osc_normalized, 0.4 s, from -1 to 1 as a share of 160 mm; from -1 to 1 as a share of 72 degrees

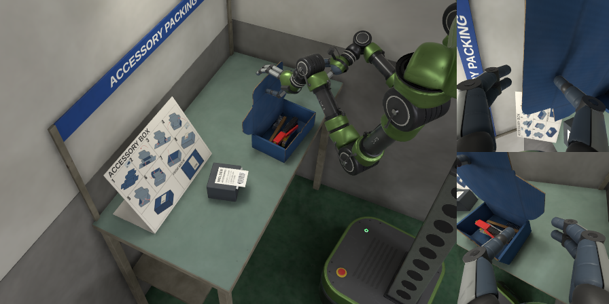R 567 -203 1009, 73 49 -49, 55 -84 -2, 59, tips 0 -39 146, 12 38 147, -12 37 147. L 652 23 1105, 92 0 -38, -38 0 -92, 70, tips 0 44 145, 12 -43 147, -12 -43 147. Base. Camera -55 1149 2259, 41 -50 -76, -81 -58 -5

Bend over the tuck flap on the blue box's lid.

[0.000, 0.000, 0.000, 0.000, 0.000, 0.000, 0.05, 0.000, 0.000, 0.000, 0.000, 0.000, 0.000, 0.000, 0.000, 0.000, -0.009, 0.000, -0.127, 0.000, -0.020, 0.001, 0.05, 0.000, -0.033, 0.000, 0.000, 0.035, 0.001, 0.000, 0.033, 0.000, 0.000, 0.000, 0.000]
